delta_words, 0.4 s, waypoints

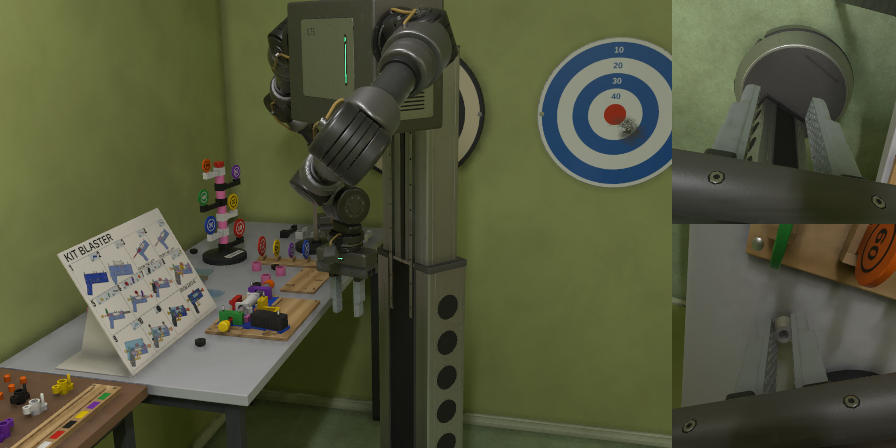R -15 687 2310, 0 100 0, -97 0 -24, 13. L 10 535 1409, 0 100 0, -83 0 55, 37. Base. Camera 716, -1 25 97, 100 3 0

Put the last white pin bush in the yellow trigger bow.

R left 10 up 90 near 20 cw 1 close 5 L down 1 tipaway 0 B500500500
